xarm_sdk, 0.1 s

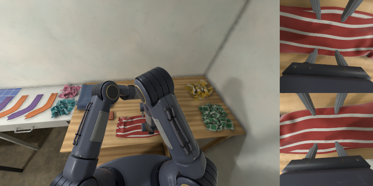R 366 -103 842, 24 0 -97, 1 -100 0, 60. L 478 -107 843, -15 0 -99, 0 100 0, 59. Base. Head -6 49. Camera 67 -8 1596, 65 -6 -76, -10 -100 0
right.set_servo_cartesian([365.7, -102.9, 842.0, 180.0, -14.1, 0.3])
right.set_gripper_position(460)
left.set_servo_cartesian([478.2, -107.3, 842.6, 179.9, -8.9, -180.0])
left.set_gripper_position(454)
base.move(0.0, 0.0, 0.0)
head.move(-5.6, 48.8)

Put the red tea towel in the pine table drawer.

right.set_servo_cartesian([367.4, -103.1, 827.5, 180.0, -14.1, 0.3])
left.set_servo_cartesian([476.9, -107.4, 827.7, 179.9, -8.9, -179.9])
base.move(0.2, 0.0, 0.0)
